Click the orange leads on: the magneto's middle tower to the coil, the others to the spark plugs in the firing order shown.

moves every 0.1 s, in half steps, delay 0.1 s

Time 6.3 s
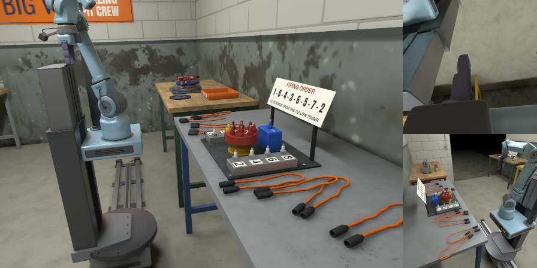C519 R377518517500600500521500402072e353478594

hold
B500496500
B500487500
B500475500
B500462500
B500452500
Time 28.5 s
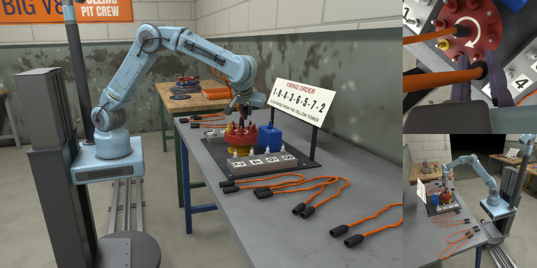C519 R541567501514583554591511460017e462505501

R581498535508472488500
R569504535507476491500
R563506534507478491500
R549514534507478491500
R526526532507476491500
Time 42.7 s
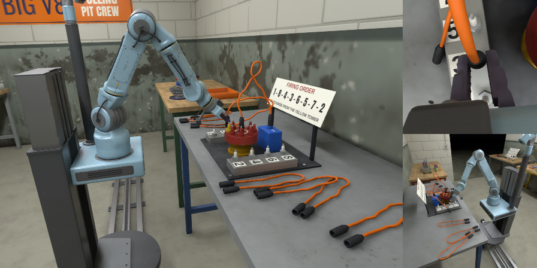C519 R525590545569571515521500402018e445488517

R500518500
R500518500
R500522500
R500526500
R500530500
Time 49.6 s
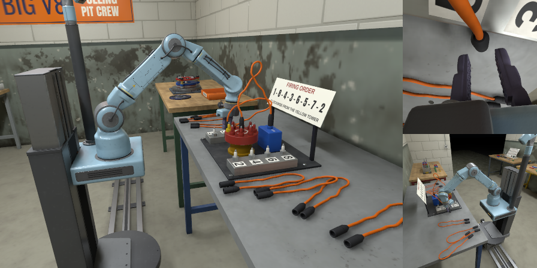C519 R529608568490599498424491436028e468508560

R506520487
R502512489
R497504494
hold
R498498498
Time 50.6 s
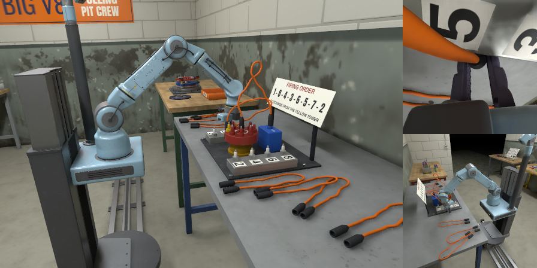C519 R529610566490599498424491436018e470509559

hold
hold
hold
R502474500495496493500
R499448496489492486500
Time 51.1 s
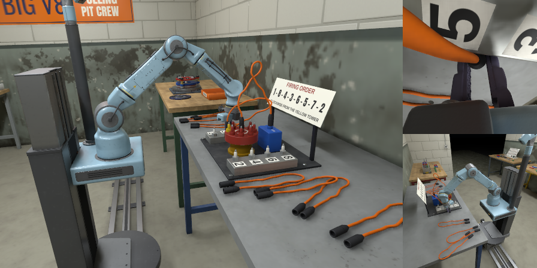C519 R530606565494600496425492434017e468508559

R484428489486490480500
R467422475484486476500
R445428463486486476500
R429442453486488478500
R424446448484488478500
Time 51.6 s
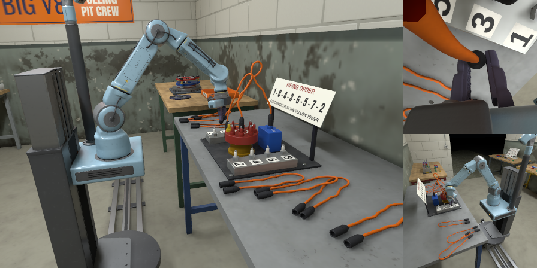C519 R516588556517597483432498426017e446490558

R433448451484486476500
R474460454481484473500
R523472455479484471500
R558470447481486473500
R570462435483488474500
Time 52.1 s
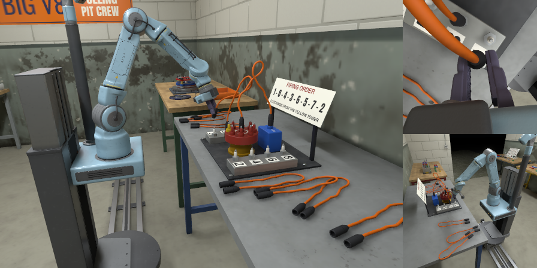C519 R516578544541587472443501418017e431483556

R577460430486488476500
R579462430486488478500
R576464432486490480500
R570472437489492482500
R557496456492494487500
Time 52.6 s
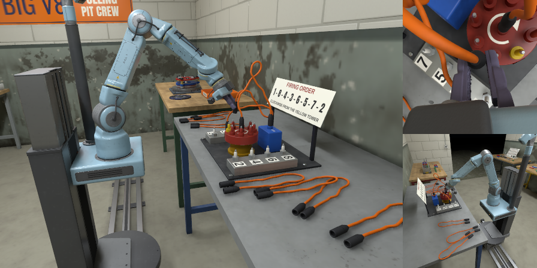C519 R538568524561572467452500412017e439485554

R538520473
R520518488
R506506497
hold
hold
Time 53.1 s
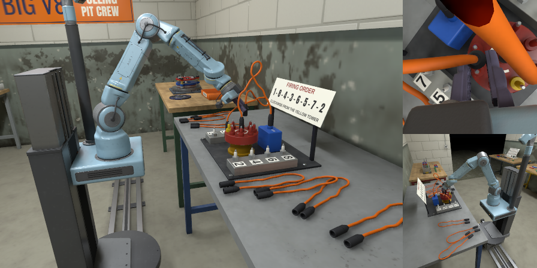C519 R542571522562571467453500412017e445489555

hold
hold
hold
R508500497
R517500493502498498500
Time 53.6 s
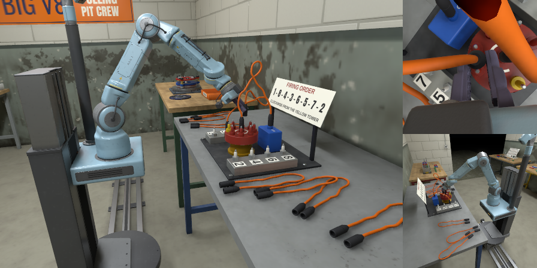C519 R543571521562571467453500412017e445489555

R523502490
R521504492
R515510495
R510518496
R506518497
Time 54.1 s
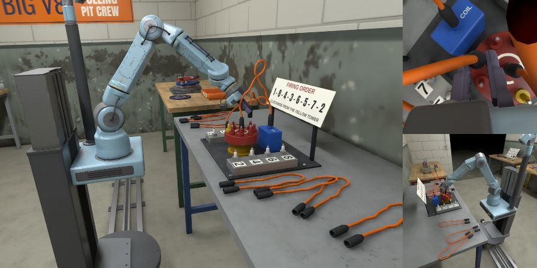C519 R547573520563571468454500411017e450491553

R502518500
R500516502
R500518500
R500518500
R500520500
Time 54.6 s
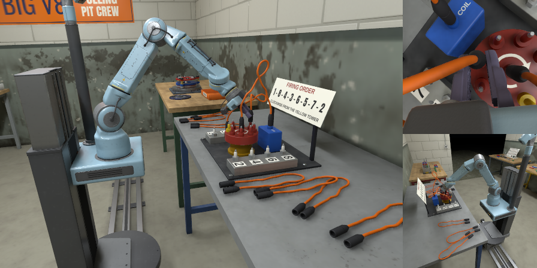C519 R547578520563571467453500411017e452493556

R502524500
R502528500
R502534500
R500538500
R502542502
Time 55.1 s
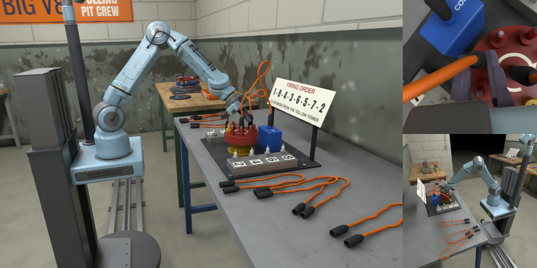C519 R547582519564569467454500411017e455497561

R502538502
R502522500
R502506500
R502500500
R500496500
